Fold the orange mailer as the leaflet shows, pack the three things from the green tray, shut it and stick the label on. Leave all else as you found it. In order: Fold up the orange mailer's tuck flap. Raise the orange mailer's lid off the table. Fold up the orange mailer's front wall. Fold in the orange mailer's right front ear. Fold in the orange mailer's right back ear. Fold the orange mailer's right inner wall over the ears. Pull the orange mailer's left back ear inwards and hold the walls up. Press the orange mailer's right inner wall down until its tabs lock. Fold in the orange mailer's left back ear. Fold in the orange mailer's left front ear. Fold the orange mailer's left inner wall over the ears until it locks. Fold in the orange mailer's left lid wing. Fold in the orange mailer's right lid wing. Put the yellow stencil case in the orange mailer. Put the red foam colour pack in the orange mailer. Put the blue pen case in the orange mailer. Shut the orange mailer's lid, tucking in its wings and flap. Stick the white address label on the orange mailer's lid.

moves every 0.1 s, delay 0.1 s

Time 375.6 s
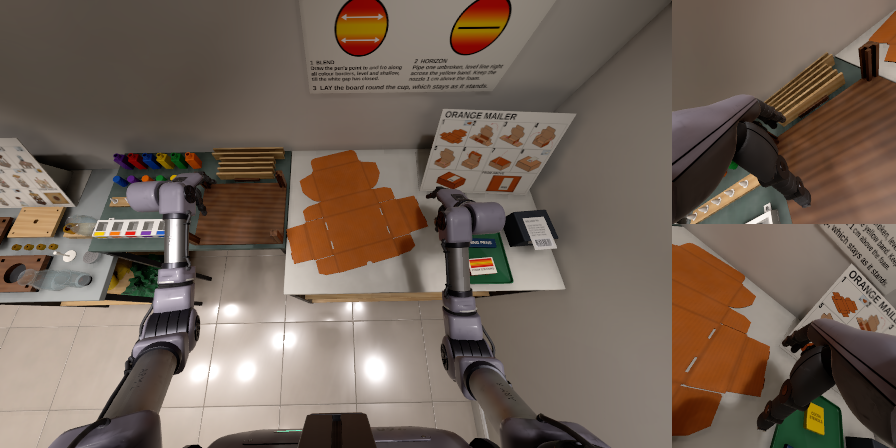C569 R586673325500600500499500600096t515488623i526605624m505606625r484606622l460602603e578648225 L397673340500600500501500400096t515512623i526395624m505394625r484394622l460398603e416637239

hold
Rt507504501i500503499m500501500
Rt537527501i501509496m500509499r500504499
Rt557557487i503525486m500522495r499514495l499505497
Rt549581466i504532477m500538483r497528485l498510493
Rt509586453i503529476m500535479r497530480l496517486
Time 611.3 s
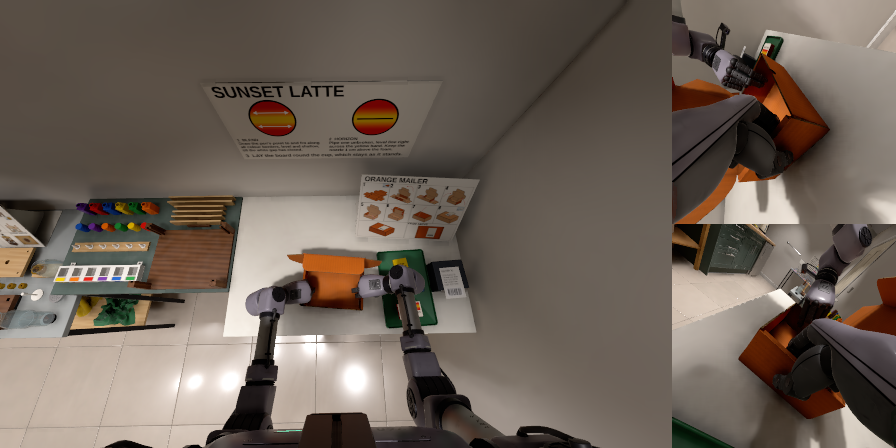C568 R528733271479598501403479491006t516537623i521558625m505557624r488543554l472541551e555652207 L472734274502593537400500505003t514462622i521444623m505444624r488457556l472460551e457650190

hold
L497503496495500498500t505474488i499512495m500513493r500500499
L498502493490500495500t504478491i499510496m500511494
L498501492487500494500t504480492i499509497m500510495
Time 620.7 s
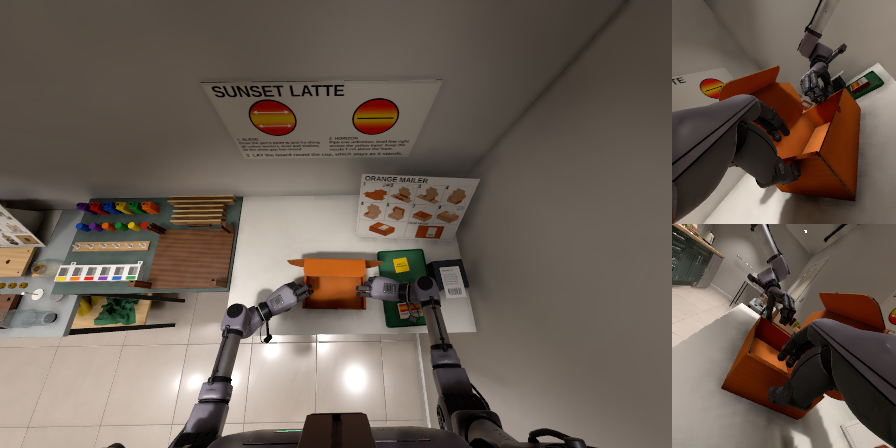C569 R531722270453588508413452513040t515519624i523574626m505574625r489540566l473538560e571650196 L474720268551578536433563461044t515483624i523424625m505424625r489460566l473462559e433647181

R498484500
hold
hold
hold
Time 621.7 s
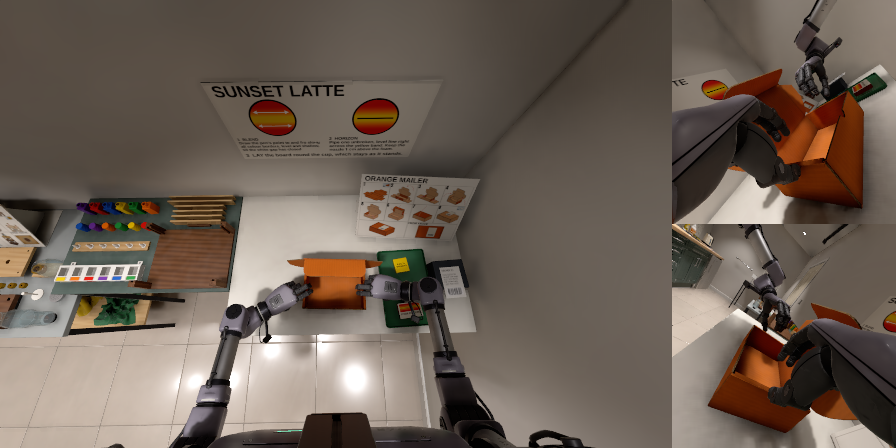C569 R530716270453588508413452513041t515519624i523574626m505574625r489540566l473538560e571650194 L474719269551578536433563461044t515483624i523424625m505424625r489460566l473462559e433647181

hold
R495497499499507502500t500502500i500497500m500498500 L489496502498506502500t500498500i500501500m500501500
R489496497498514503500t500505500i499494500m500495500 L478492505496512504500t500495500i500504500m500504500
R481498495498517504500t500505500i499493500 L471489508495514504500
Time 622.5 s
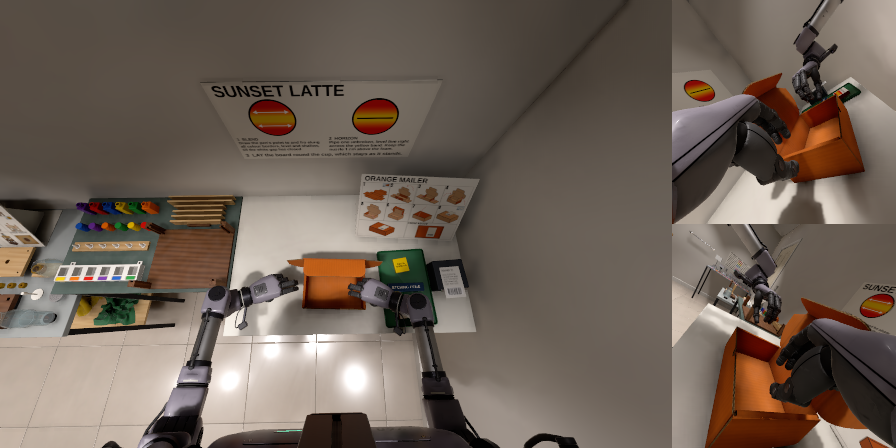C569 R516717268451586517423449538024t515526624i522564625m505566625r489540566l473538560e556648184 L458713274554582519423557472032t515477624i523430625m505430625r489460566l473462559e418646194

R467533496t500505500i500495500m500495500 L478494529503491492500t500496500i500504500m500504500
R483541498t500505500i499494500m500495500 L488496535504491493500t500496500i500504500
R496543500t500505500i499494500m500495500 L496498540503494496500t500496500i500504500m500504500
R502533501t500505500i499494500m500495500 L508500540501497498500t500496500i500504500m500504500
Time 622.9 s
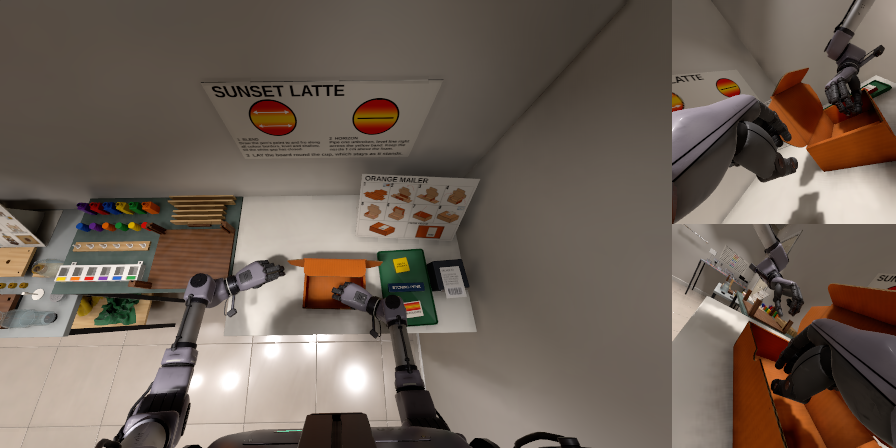C569 R505730266452586518423449539014t515531624i521558626m505561625r489540566l473538560e550649190 L450711286559576528431565467024t515473624i522434625m505434625r489460566l473462559e414645202

R502520500499500499500t500505500i499494500m500495500 L518502536t500496500i500504500
R500514498t499502501m500495500 L529505517t500496500i500504500m500504500
R499514498t499497502m500495500 L534506499t500496500i500504500m500504500
R498512498t498495503m500496500 L523504493t500496500i500504500m500504500
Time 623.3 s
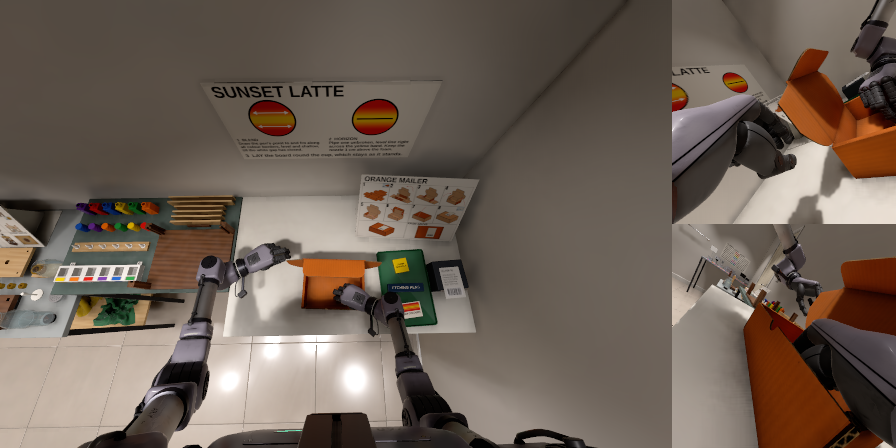C568 R506740267452586517423449539000t517546621i521555627m505555625r489540566l473538560e552651198 L458711300560574530434567466014t515468624i522439625m505439625r489460566l473462559e422648214

Rt498495503m500499500 Lt500496500i500504500m500504500
Lt500496500i500504500m500504500
R497511498500500501500t499496501i499491497m500496498 Lt500496500i500504500m500504500
R497511498t500510495i499483493m500488495r500500498l500500498 Lt500496500i500505500m500504500
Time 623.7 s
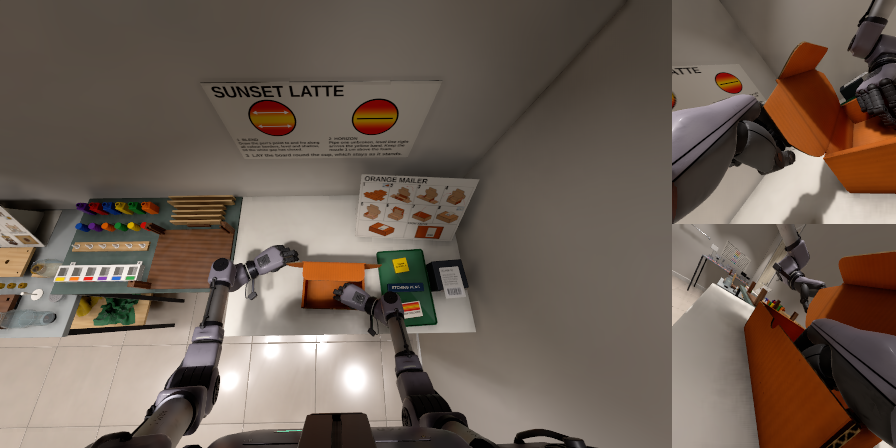C568 R506740267453587517422450539000t517549622i521557627m505555626r489540566l473538560e552651198 L464713299559575530433566466003t515463624i521445625m505445625r489460566l473462559e426649212

Rt502522487i498476489m500482490r500500497 Lt500496500m500504500
Rt503527484i498475488m500480489r500500497l500500497 Lt500497499i500502499m500501500
Rt505526484r500500497 Lt501485494i499508497m500507497r500500499l500500499
Rr500500497l500500498 Lt504472487i499515494m500512493r500500497l500500497
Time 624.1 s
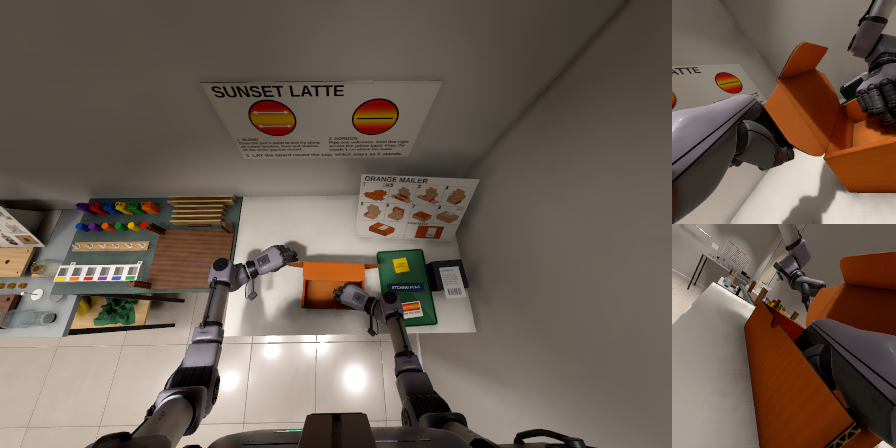C568 R506740267454587518422451539000t514550620i521554626m505554625r489540563l473538557e551651198 L464712299559575530433566466000t515459624i521448625m505448625r489460566l473462559e426649212

Rr500500497l500500498 Lt504470484i499517492m500514492
Rr500500497l500500498 Lt503479490i499513494m500508495r500500497l500500498
Rr500501497l500500498 Lt502489495i499508497m500503498r500500497l500500498
Rr500501497l500501498 Lt501498499i500503499m500499501l500500498
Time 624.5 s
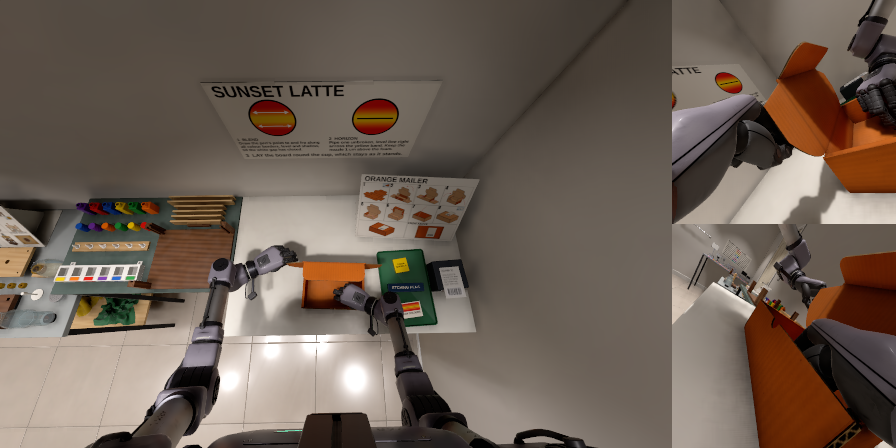C568 R506740267454587518422451538000t514551620i521554626m505554625r489540559l473538555e551651198 L464712299559575530433566466000t514455623i521448625m505451623r489460562l473462556e426649212

Rl500501498 Lt500501500i500502500m500498502r500500497l500500498
Rr500501499l500501498 L497500492i500502499m500498501r500499497l500499498
Rr500501499 L494500480i500502499r500499499
Rr500501499l500501499 L495502472500501500500t500499499l500499500
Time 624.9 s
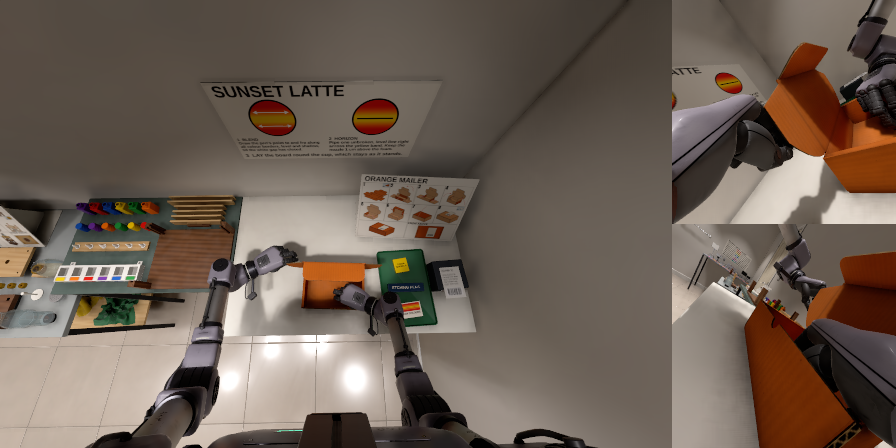C568 R506740267454587518422451538000t514551620i521554626m505554625r488541557l473539552e551651198 L464712298559575530433566466000t515458623i521448626m505449625r488459559l473462554e425649211

Rr500501499l500501499 L499506471r500500502
L507508472l500500501
L514507474m500501500
L522504482t500498500i500503499l500500501
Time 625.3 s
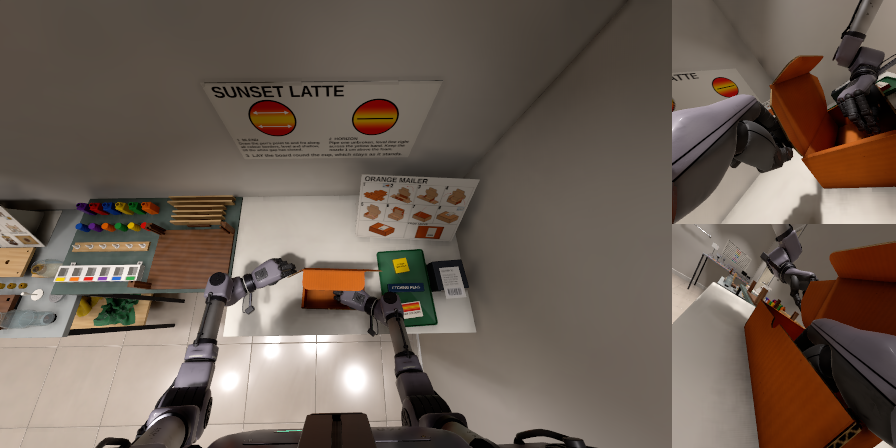C568 R506740267454587518422451538000t514551620i521554626m505554625r488543556l472540551e551651197 L464714286559575530433566467000t515458623i521446626m505448625r488459560l473461554e424648201

L527499493
L529496504
L526495513
L519496514m500499500
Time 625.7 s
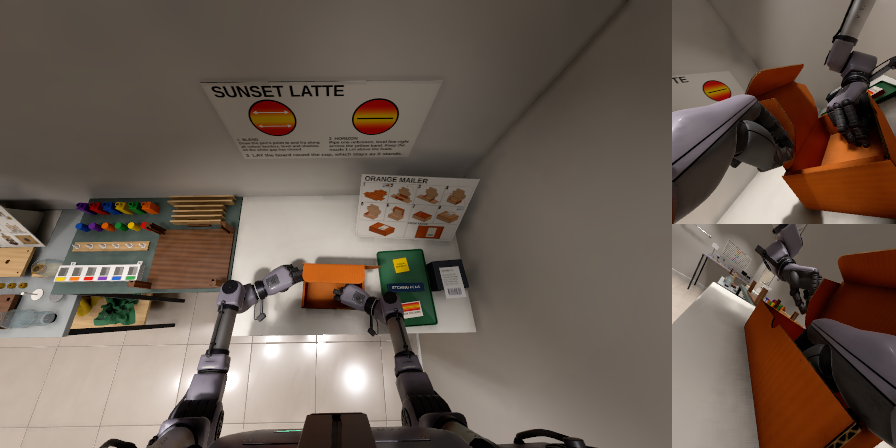C569 R506740267454587518422451538000t514551620i521554626m505554625r488543555l472540551e551651198 L474715283559575530433566467000t514458624i521448625m505451624r488459560l473461555e431650196

L511497509
hold
Li500502499
hold
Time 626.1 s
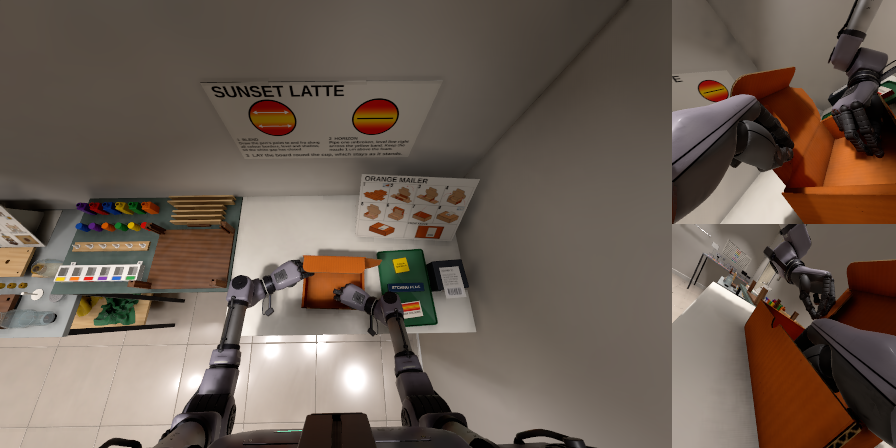C569 R506740267454587518422451538000t514551620i521554626m505554625r488543555l472540551e551651198 L479714286559575530433566467000t514458624i521448625m505451624r488459560l473461555e436651198

L496499493499501501500
L489498479497503504500
L490499467494505508500i500503500
L500500463492506511500
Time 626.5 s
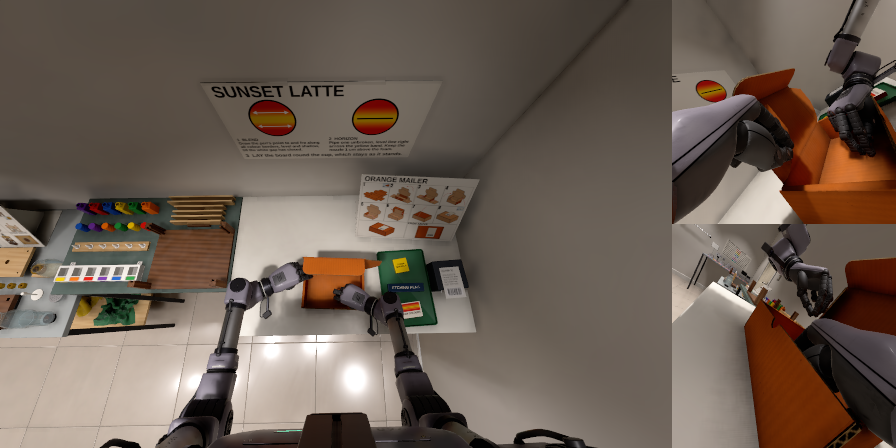C568 R506740267454587518422451538000t514551620i521554626m505554625r488543555l472540551e551651198 L476713280557578526429562467000t514458623i521448625m505450624r488459560l473461555e434650191

R497499497 L506501470493505509500
R495478498499501502500 L503500487496502504500i500503499
R497456500 L500500497
R503447502 L500500500500500501500
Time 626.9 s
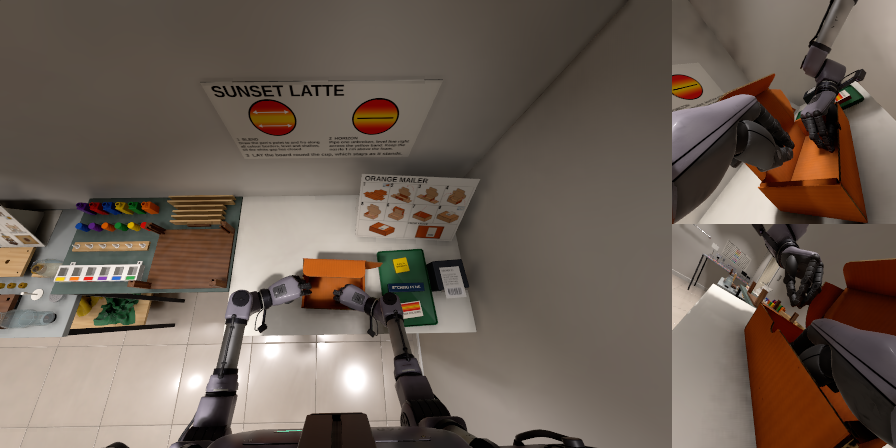C569 R503734266453587518423450540000t515550620i521554626m505551624r488543555l472540551e547650189 L476714269550585516422552466000t514458624i521448626m505449625r488459560l473461555e435649185

R516453502500501501500
R533466503501501502500
R547479503501499502500
R553487504502497501500
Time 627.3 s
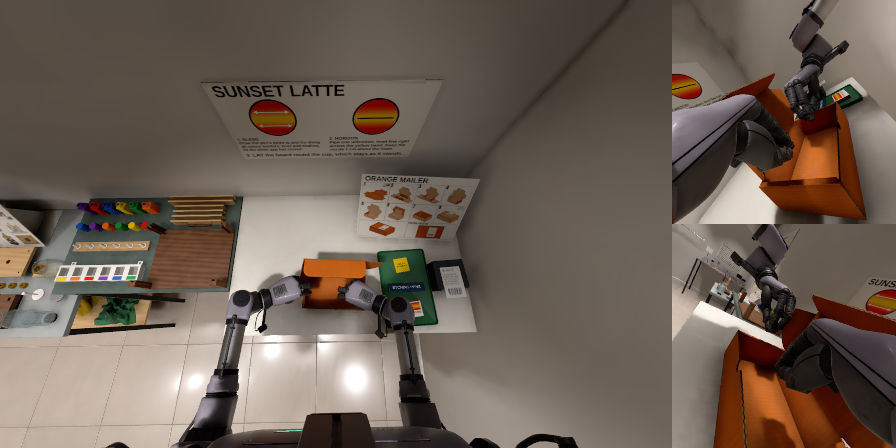C569 R514716268452586519424449540000t515550620i521554626m505550624r488543555l472540551e558648182 L477713270549586516421552466000t514458624i521448626m505449625r488459560l473461555e438649185

R553493505502495501500t505522487i498478490m500486492r500501499l500501499 L512505499
R555496506502493501500t503514491i499483493m500490494r500501498l500501498 L531514495
R553497511503495503500t501507496i499488496m500494497r500501498 L545523494499500501500t501497499
R548496518505502506500t500499499i499493498m500498499r500501498l500501498 L544530494
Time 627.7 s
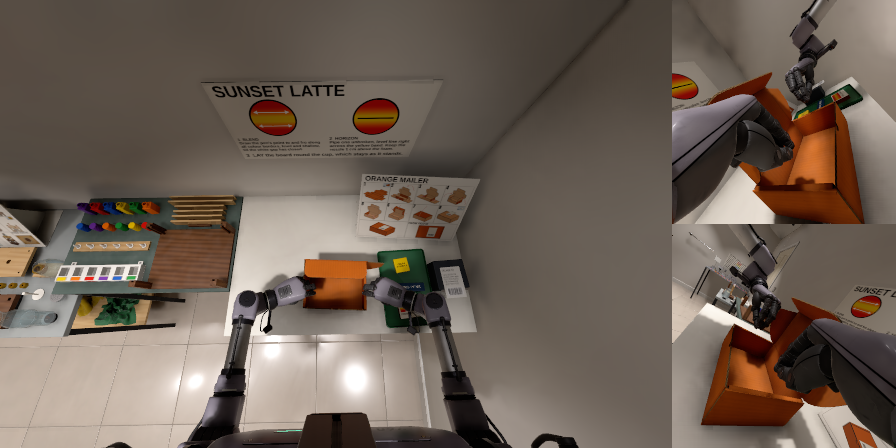C569 R537713270449585517422447532000t515549620i521554626m505550624r488544554l472541549e583646188 L486717268549585516422552466000t514458624i521448626m505449625r488459560l473461555e449650186

R540495524506508509500t500493501i500497499m500502501r500501499l500501500 L530537496499500501500
R532494526506512510500i500497499r500499502l500499502 L513546497
R522495522505511508500t499495501r500498504l501498504 L502543499
R510498512r500498505l501498504 L497536496
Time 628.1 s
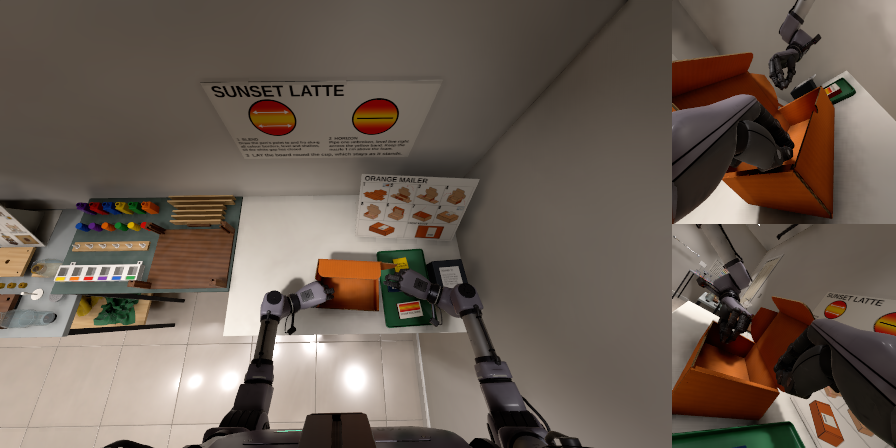C569 R553710281443576531433435536000t515543621i521552626m505552625r488543555l472541550e595643195 L497734267548587515421550465000t515457623i521447626m505449625r488459560l473461555e454651196

Rt500499501r500499504l500499503 L498517500
Rt500491502i500501501m500500501r500498509l501498507 L499512500t500499500
Rt500495502m500499501 L500512499t501489495i499511495m500508496r500500501
Rt500498501
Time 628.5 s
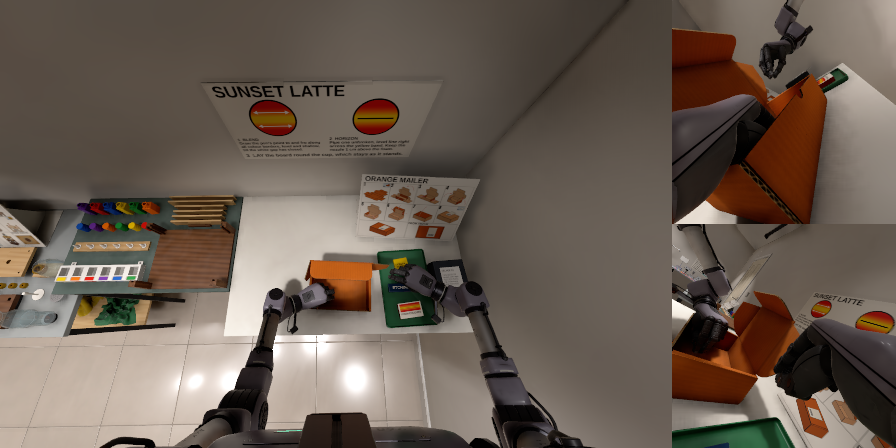C569 R554710282442574533435433537000t514539622i521552626m505552625r489541561l473538555e596643196 L497740267549586515421551465000t516452621i521445627m505447625r488459560l473461555e453652200

Ri500499500 Lt500496499i499509497m500506498
Rm500499499 Lt500501501i499507498m500504500
Rt500502500 Lr500500501l500500501
L500510499
Rt501502501
R501499499t501502501i500499499
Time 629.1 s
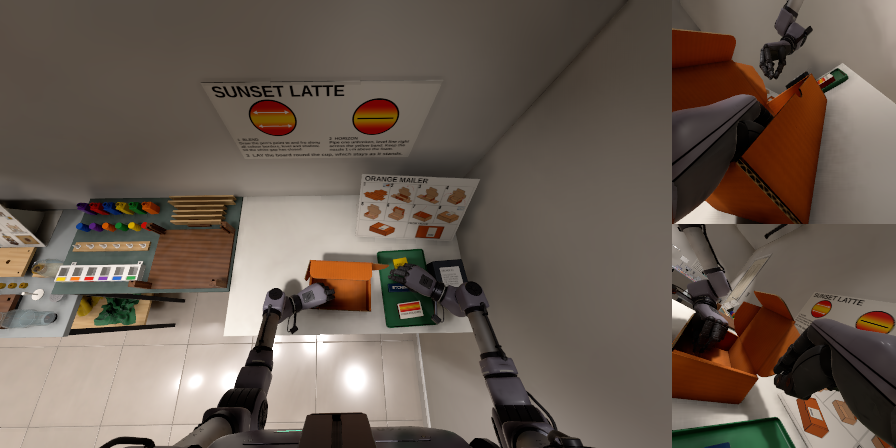C569 R554710282442574533435433537000t514538623i521551626m505550625r489540566l473537559e596643196 L497740267549586516421552466000t515451621i521444627m505447624r489459562l473461555e453652201

Rt501503501
Rt500505500
Rt502513495i499493497m500494497r500500499l500500499
Rt504526487i499485494m500487493r500500497l500500498
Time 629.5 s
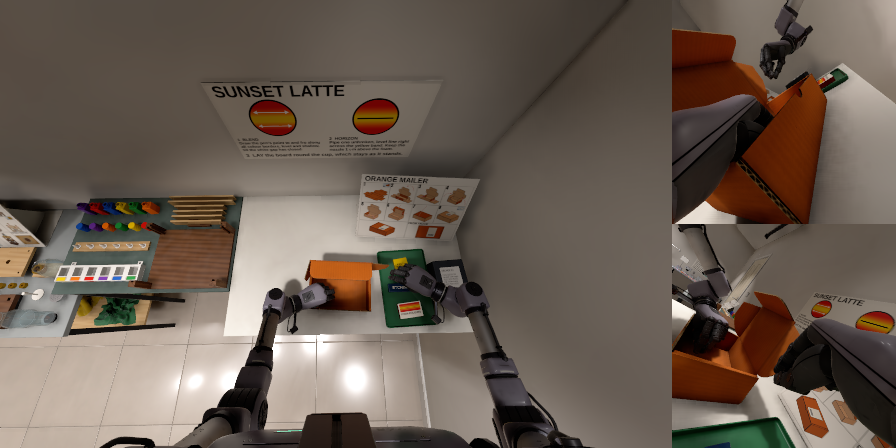C569 R554710282442574533435433537000t515541625i521552625m505551625r489540566l473537559e596643196 L497740267549586516421552466000t515451621i521444627m505447624r489459562l473461556e453652201

R501500503t503519491i499488495m500490495l500500497
R504500516500501500500t501509496i499493497m500496498r500500497
R505501529t500500499i500498499m500501500r500500497l500500498
R499502534500501500500t500500499r500500497l500500498
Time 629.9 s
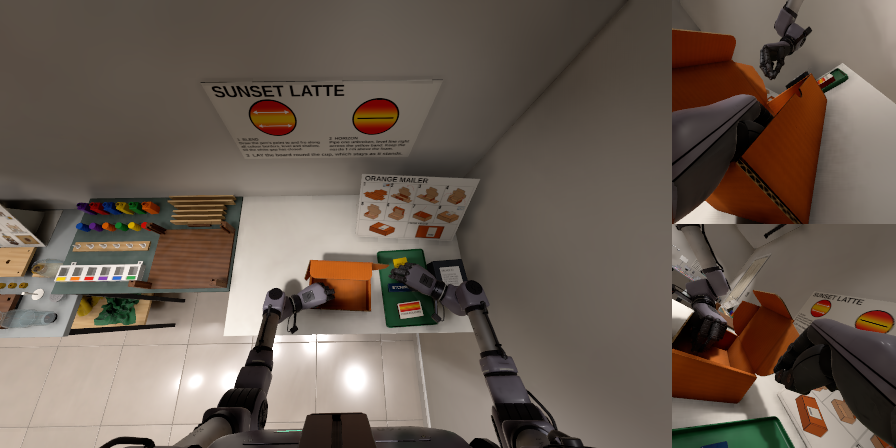C569 R555710287442574534436433537000t515542623i521551625m505548624r489540562l473537556e595644201 L497740267549586516421552466000t515451621i521444627m505447624r489459562l473461556e453652201

R490503529m500501500r500501497l500501498
R478504514
R472504498r500501500l500501500
R481503482
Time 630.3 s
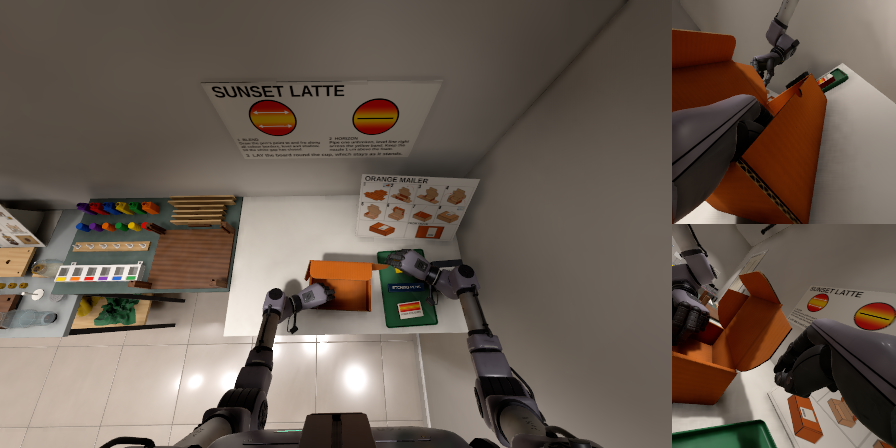C568 R549712296442574534436433538000t515541623i521551625m505549624r488541559l473538554e587647206 L497740267549586516421552466000t515451621i521444627m505447624r489459562l473461556e453652201

R496502474m500499500
R500504470
R495506471
R488506475t500503500
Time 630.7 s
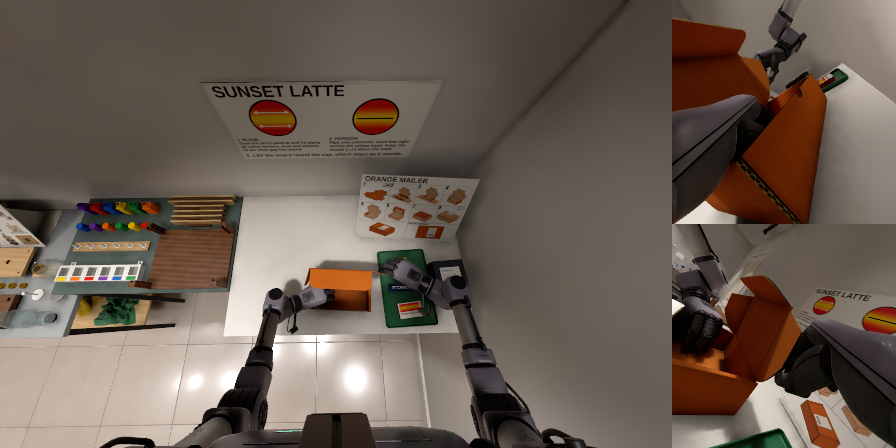C569 R546713287443575534436433538000t515541623i521551625m505549624r488541560l473539554e588647199 L497740267549586516421552466000t515451621i521444627m505447624r489459562l473461556e453652201

R481505480i500497499
R475501490t501503500i500497499
R471498499
R472496510t500503499
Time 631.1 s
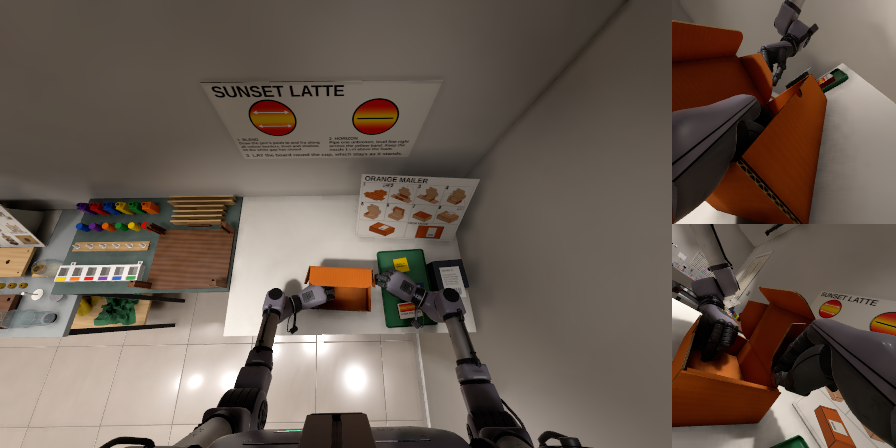C569 R538715279443574534436433538000t515541624i521550625m505549625r488541560l473539554e583647192 L497740267549586516421552466000t515451621i521444627m505447624r489459562l473461556e453652201

R477496516
R486497513
R495499505
hold
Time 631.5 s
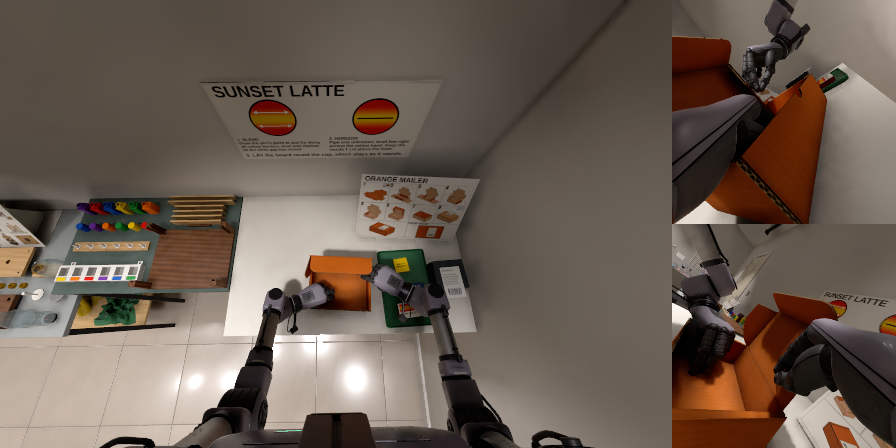C569 R529713283442574534436433538000t515540624i521551625m505547624r488541560l473539554e574649193 L497740267549586516421552466000t515451621i521444627m505447624r489459562l473461556e453652201

hold
R511498484498503499500t500499500i500502501m500505502r500500501l500500501 L506497497t500505502i500505498m500500501r500501501l500501501
R521496467495506497500t500482502i501517503m500517503r500499503l500499502 L512484496499501502500t500521505i501488501m500485503r500501502l500501502
R524496461491508494500t500464501i503533502m500534503r500499505l500499504 L515472495t500536503i502476500m500470501r500501504l500501503
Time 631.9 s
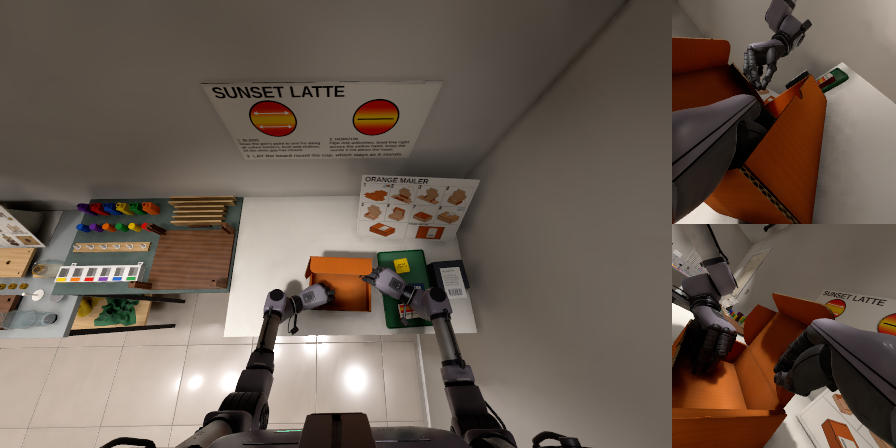C568 R534713276445577534436436543004t515536625i521556627m505554626r489541561l473538555e578647185 L499737266548586515421550466000t515459624i521444626m505444625r489460563l473462557e456651197

R520495471490511493500t500461500i503534500m500541500r500499505l500499504 L509466499500501500500t500537501i503468499m500469500l500500503
R520493482490513492500t500475498m500533497 L504465501i502479498m500478499l500500502
R526492490490513492500i501514497m500517497 L501467499i501488499
R531491497490513492500i501508498m500505499 L492470498
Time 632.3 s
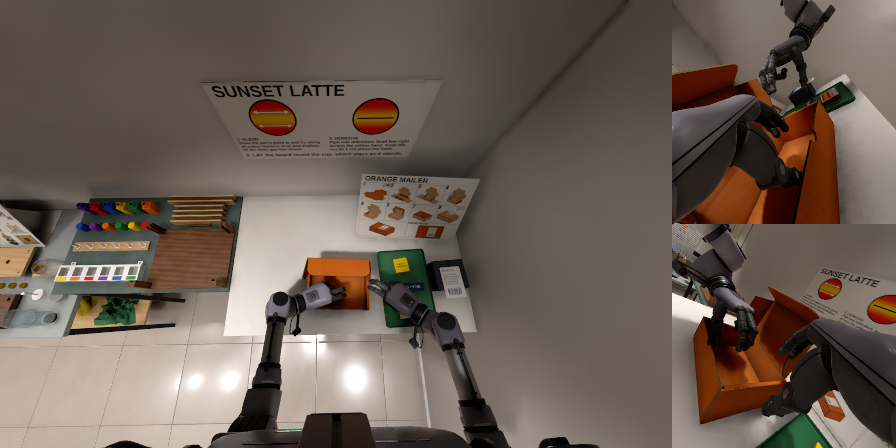C569 R542710268458586530438449560076t515500625i524589627m505594625r489540566l473537559e581641172 L502724266548586515420550467065t515493625i524414626m505413626r489460566l473462560e460649189

R532491501491514491500 L482473497499499500500i500498500
R532492501491514492500m500499500 L475479496
R533494500491514493500m500499500 L471484495500498499500
R534495500492515493500 L469487495
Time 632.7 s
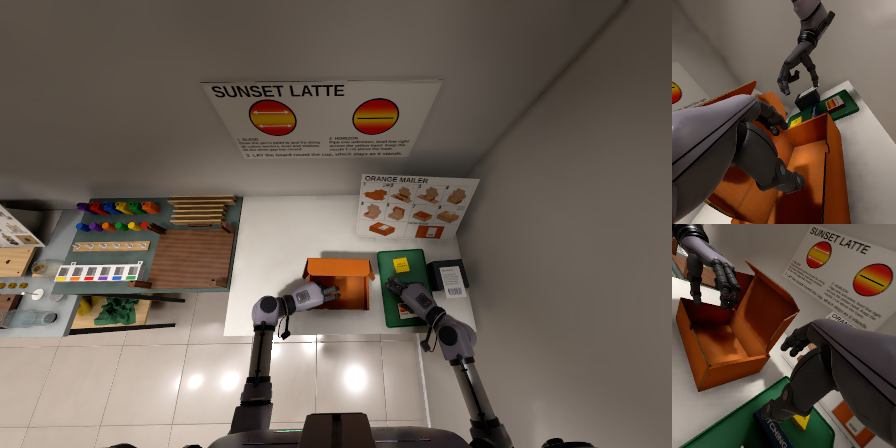C569 R559706267475594523449468580082t515499624i525595625m505596625r489540566l473537559e585635164 L492712264548586515421550465070t515496625i524411626m505411626r489460566l473462560e454648180

R533497499492516493500 L467490495500498499500
R534499498492516494500 L466490495
R535501496492517495500 L467491495500498499500
R536501496493517495500 L467492495500498499500
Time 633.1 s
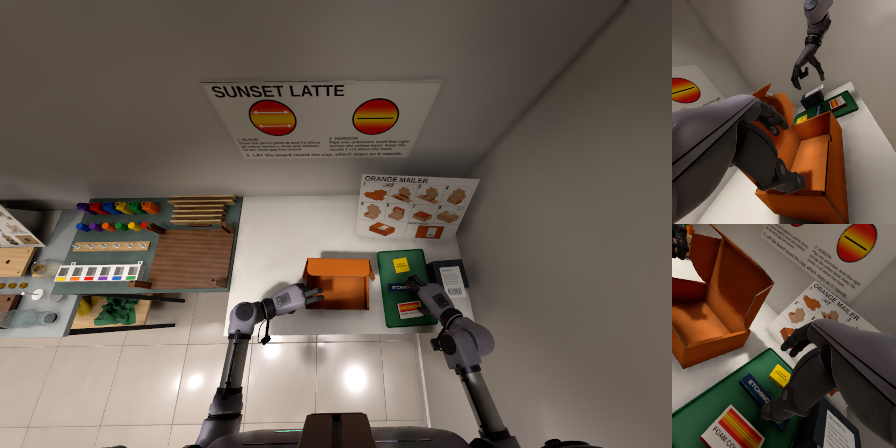C569 R572705266486598516465480591082t515498624i525595625m505596625r489540566l473537559e587633162 L479708262548586516422551463070t515496625i524411626m505411626r489460566l473462560e442646176

R535502496493516495500 L467493495500498500500
R535503495492517495500 L466493495500498500500
R534503495492517495500 L468492495500498499500
R535503495493517495500 L467492494499498499500
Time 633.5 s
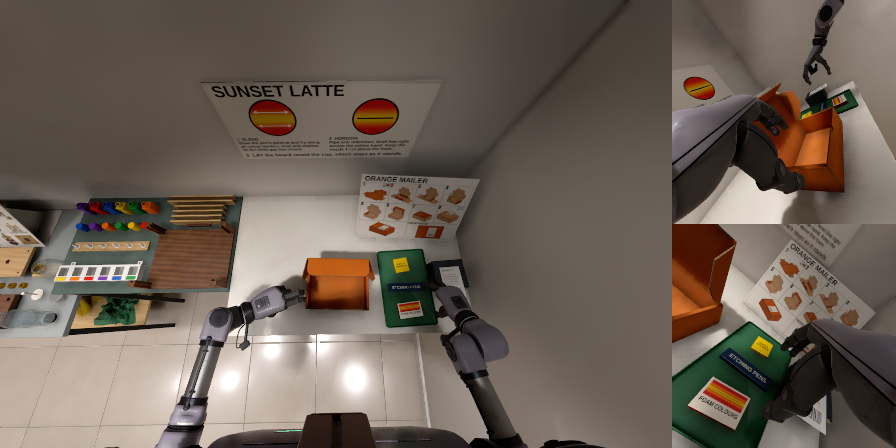C569 R589705263495600506491493599082t515498624i525595625m505596625r489540566l473537559e594629161 L463704260548586517424551460070t515496625i524411626m505411626r489460566l473462560e419640173

R533503495493515495500 L470493495500498500500
R522502497495510497500 L481496497
hold
L500501500
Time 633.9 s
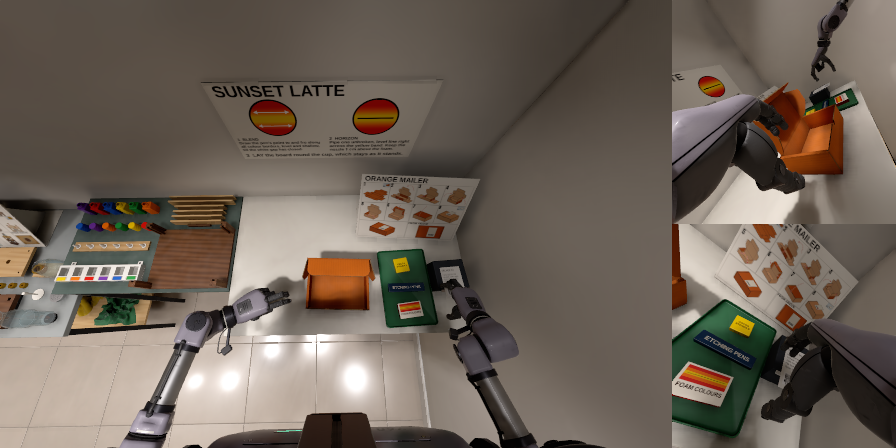C569 R598706262499600500505500600082t515498624i525595625m505596625r489540566l473537559e599627162 L455702259548586518425551459070t515496625i524411626m505411626r489460566l473462560e408634172

R500501500500500499500
hold
hold
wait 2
R500501500 L501501501
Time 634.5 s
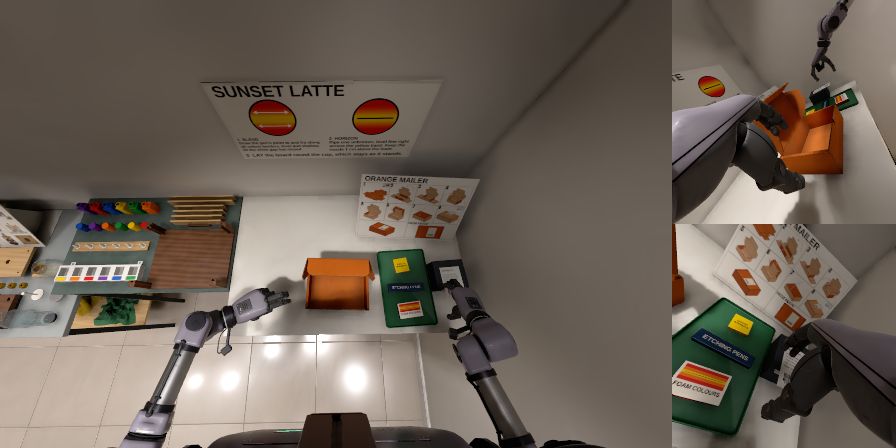C569 R598706262500600500505500600082t515498624i525595625m505596625r489540566l473537559e598627162 L455702258548586518425551459070t515496625i524411626m505411626r489460566l473462560e408634172

hold
hold
hold
R491504514500497500500t500501500i500499500m500498500
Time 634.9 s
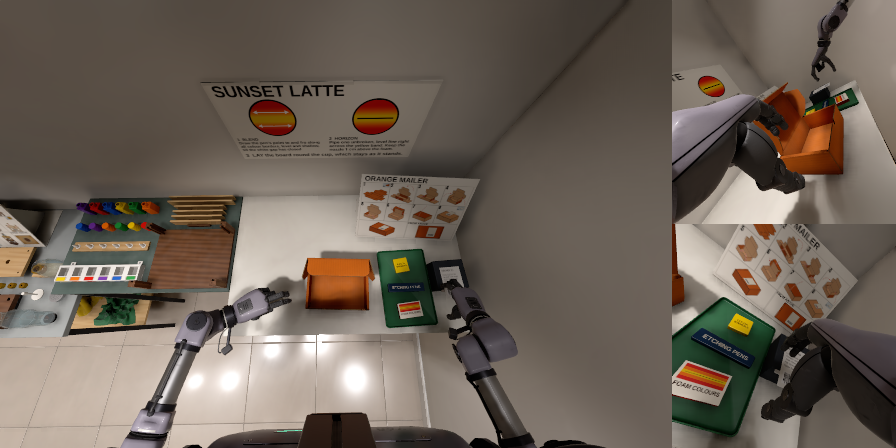C569 R598706262500600500505500600082t515498624i525595625m505596625r489540566l473537559e598628162 L455703259548586518425551459070t515496625i524411626m505411626r489460566l473462560e408635172

R482507528500494500500
R476508536500493500500i500499500
R477508534500493500500
R477508534500492500500
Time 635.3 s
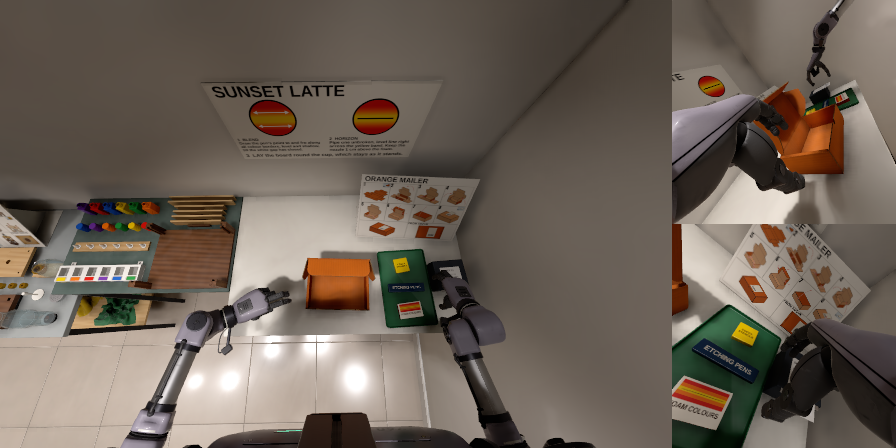C568 R591709273500600500497500600080t515499624i525594625m505594625r489540566l473537559e586640173 L455703259548586518424551459070t515496625i524411626m505411626r489460566l473462560e409635172

R477507534500492500500
R477507535500492500500
R479507532500493500500
R487504520
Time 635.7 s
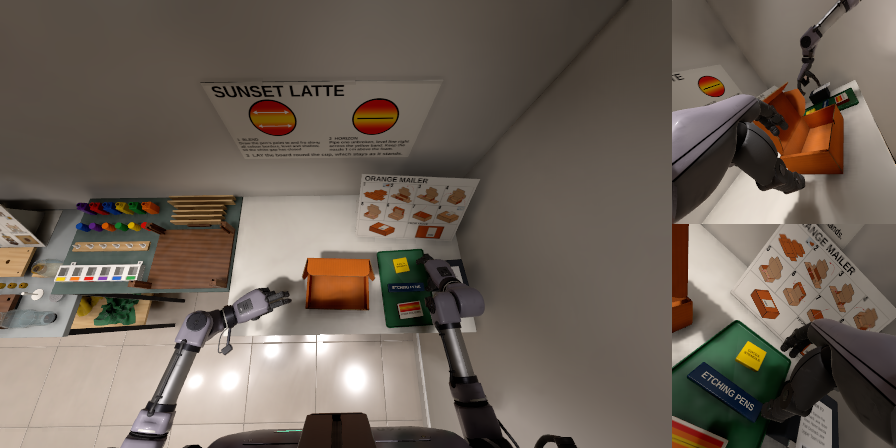C569 R582712286500600500486500599080t515499624i525594625m505594625r489540566l473537559e578646184 L455703259548586518424551459070t515496625i524411626m505411626r489460566l473462560e408635172

R495501507
hold
hold
R494513506m500501500
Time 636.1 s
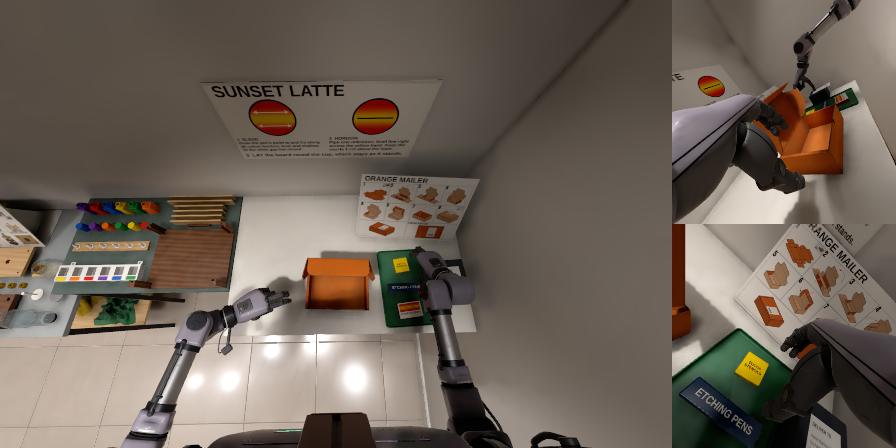C569 R578713292500600500483500599080t515499624i525594625m505594625r489540566l473537559e574649189 L455703259548586518425551459070t515496625i524411626m505411626r489460566l473462560e408635172

R488526511500499500500t500499500i500501500m500502500
R484531514 L499500500
R486531513
R489533510
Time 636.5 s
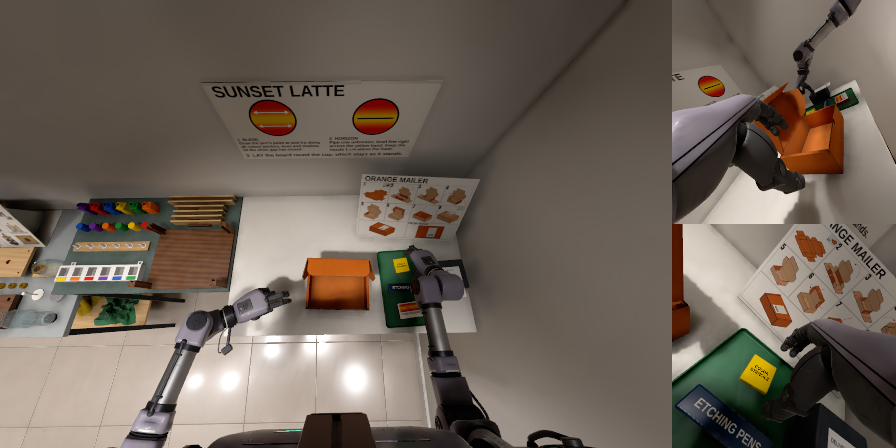C569 R573724296500600500482500598082t515499624i525595625m505595625r489540566l473537559e566651198 L455703259548586518424551459070t515496625i524411626m505411626r489460566l473462560e408635172

R492531507
R496519503 L500500500
R499507501
hold
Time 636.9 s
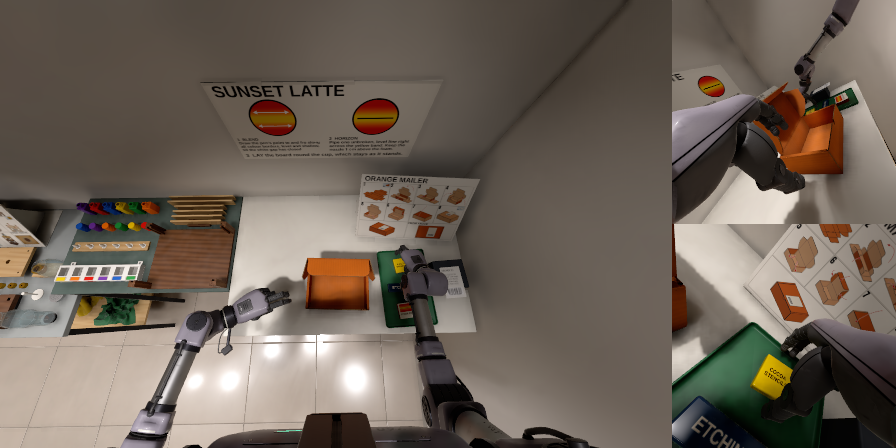C569 R570734299500600500482500598082t515498624i525595625m505596625r489540566l473537559e564652203 L455703259548586518424551459070t515496625i524411626m505411626r489460566l473462560e408635172

hold
R500499500
hold
R500502500t500506500i500495500m500496500
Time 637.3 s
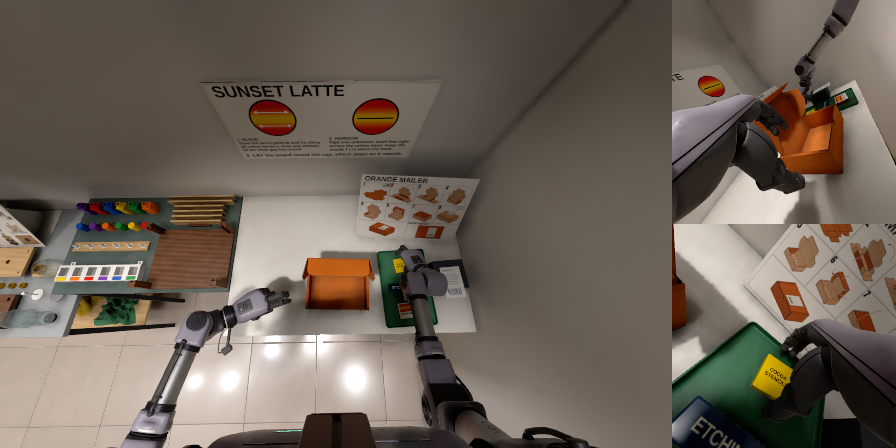C569 R571734299500600500482500598082t515498624i525595625m505596625r489540566l473537559e564652203 L455703259548586518425551459070t515496625i524411626m505411626r489460566l473462560e408635172

R500506500t500507500i499494500m500494500
R500508500t500507500i499494500
R500509500t500507500i499494500m500495500
R500507500t500506500i499494500m500495500
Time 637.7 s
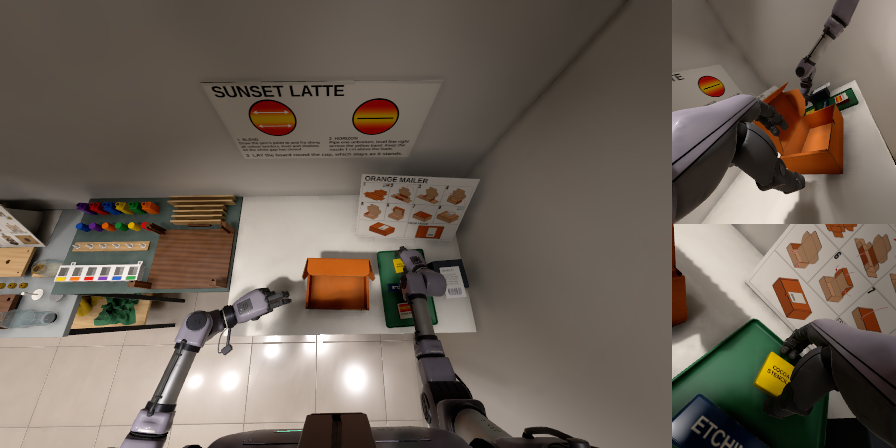C569 R571737299500600500482500598069t515506624i524589625m505590625r489540566l473537559e563652204 L455703259548586518425551459070t515496625i524411626m505411626r489460566l473462560e408635172

Rt500506500i499494500m500495500
Rt500505500i499494500m500495500
R500500500t500505500i499495500m500495500
Rt500500501i500500501m500495500
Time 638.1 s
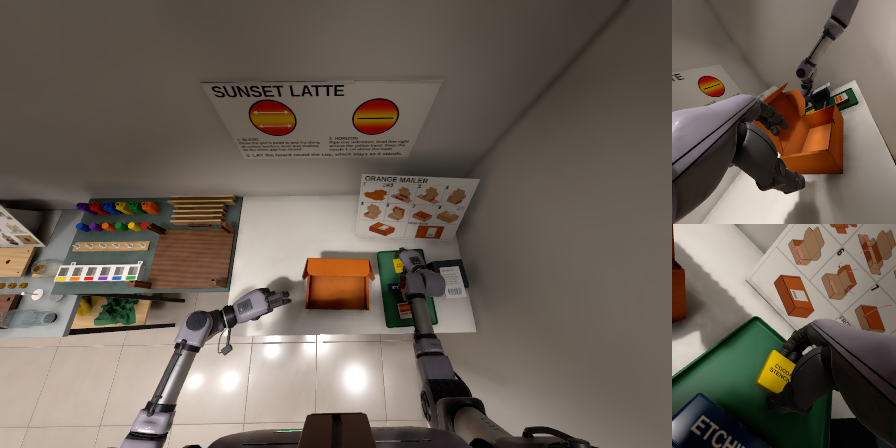C569 R570738299500600500482500598056t515512624i524582625m505583625r489540566l473537559e563652205 L455703259548586518425551459070t515496625i524411626m505411626r489460566l473462560e408635172

Rm500495500
Rt501505500i500497500m500499500
Rt501513499i500494499m500497500r500501498l500501498
Rt501520498i499491499m500494499r500500497l500500497
Rm500493499r500500497
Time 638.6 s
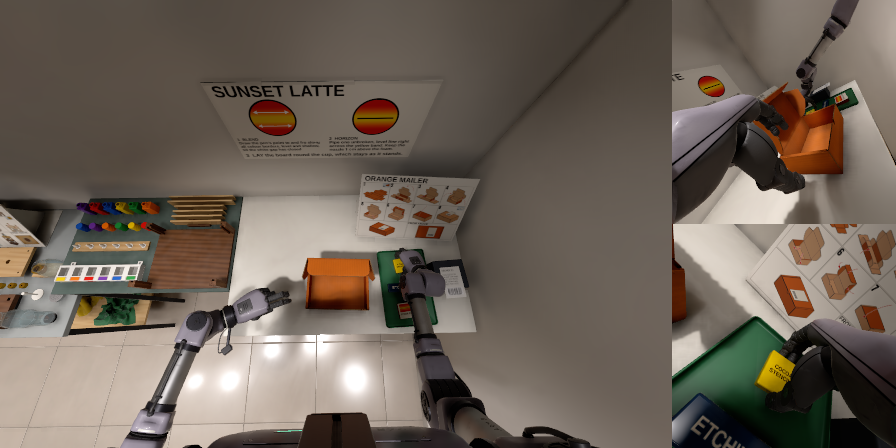C569 R570738299500600500482500598054t515512625i524581626m505581625r489540565l473538558e563652205 L455703259548586518425551459070t515496625i524411626m505411626r489460566l473462560e408635172

Rt501518497i499490499m500491498r500500497l500500498
R501488499r500500497l500500498
R503468497500502500500r500500497l500500498
R509460489500507500500r500500497l500500498
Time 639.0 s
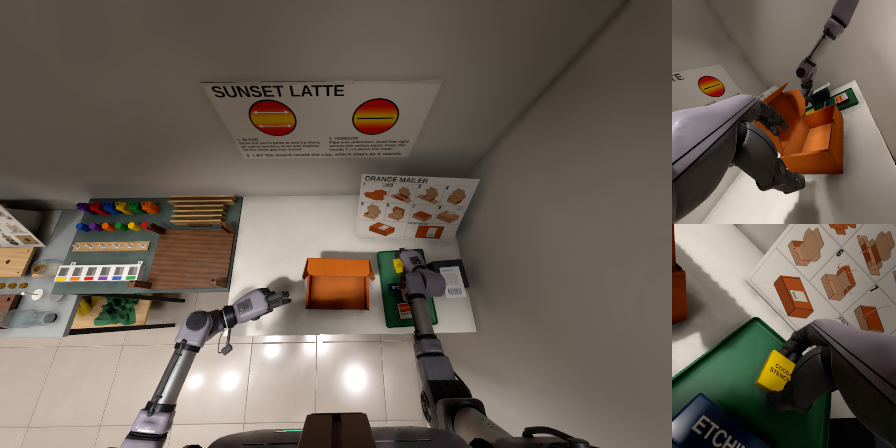C569 R571734298500600500483500598053t514513624i524581626m505581625r489540561l473538555e564652202 L455703259548586518425551459070t515496625i524411626m505411626r489460566l473462560e408635172

R517465478500513500500
R522475471500517500500r500501497l500501498
R524482469500519501500
R524487469500519501500
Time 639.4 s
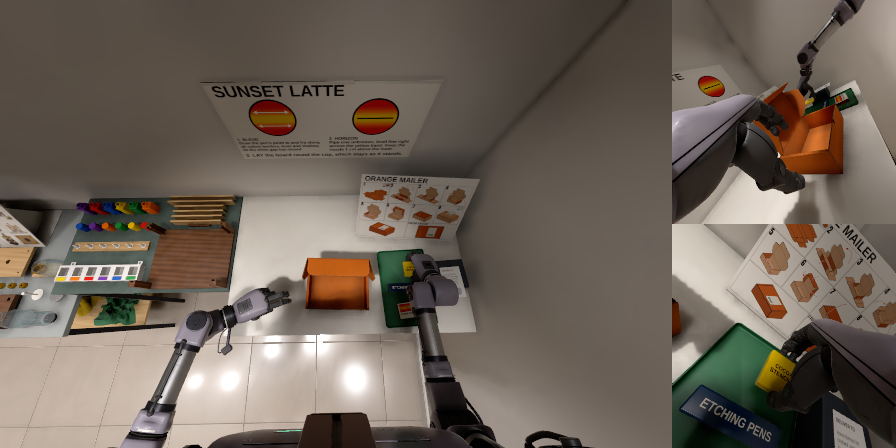C569 R577722291500600501499499600053t514513624i524581626m505581625r488541558l473538553e566650190 L455703259548586518425551459070t515496625i524411626m505411626r489460566l473462560e408635172

R524490468500518500500r500501499l500501499
R524491468500518499500
R524491469499519499500
R524491469499519500500r500501500l500501499
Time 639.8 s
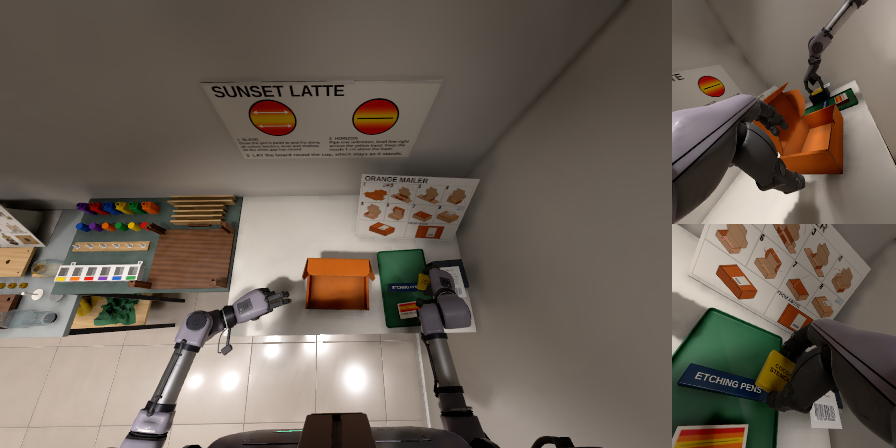C569 R589716275500600501530499595053t514513624i524581626m505581625r488542556l472539552e573643173 L455703259548586518425551459070t515496625i524411626m505411626r489460566l473462560e408635172

R524490469500519500500
R518493476500515500500
R508497489
hold
